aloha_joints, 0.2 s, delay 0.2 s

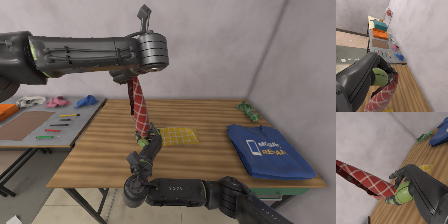R joints 47 0 -82 104 -45 -101 164, 487 95 1042, 87 50 1, 50 -87 0, 38, tips 6 15 126, 22 83 129, 5 53 106, -10 40 91, -18 35 73. L joints 123 19 -101 95 59 -113 172, 578 145 1251, 85 3 -53, 4 -100 0, 0, tips 13 -47 123, 22 -49 125, 4 -47 125, -13 -47 122, -27 -49 109. Torso joints 420. Base. Head 0 36. Camera 111 1 1405, 81 0 -59, 0 -100 0
[2.143, 0.338, -1.761, 1.655, 1.023, -1.967, 3.006, 0.00, 0.013, -0.047, 0.123, 0.022, -0.049, 0.125, 0.004, -0.047, 0.125, -0.013, -0.047, 0.122, -0.027, -0.049, 0.109, 0.816, 0.000, -1.430, 1.812, -0.790, -1.768, 2.870, 0.40, 0.006, 0.015, 0.126, 0.022, 0.083, 0.129, 0.005, 0.053, 0.106, -0.010, 0.040, 0.091, -0.018, 0.035, 0.073, 0.420, 0.000, 0.000, 0.000, 0.000, 0.628]

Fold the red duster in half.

[2.143, 0.338, -1.761, 1.655, 1.022, -1.967, 3.006, 0.00, 0.021, -0.081, 0.100, 0.018, -0.025, 0.112, 0.005, -0.036, 0.119, -0.013, -0.048, 0.122, -0.027, -0.049, 0.109, 0.816, -0.001, -1.430, 1.811, -0.790, -1.767, 2.870, 1.00, 0.013, -0.013, 0.123, 0.022, 0.105, 0.125, 0.004, 0.105, 0.125, -0.013, 0.103, 0.123, -0.028, 0.101, 0.104, 0.420, 0.000, 0.000, 0.000, 0.000, 0.630]
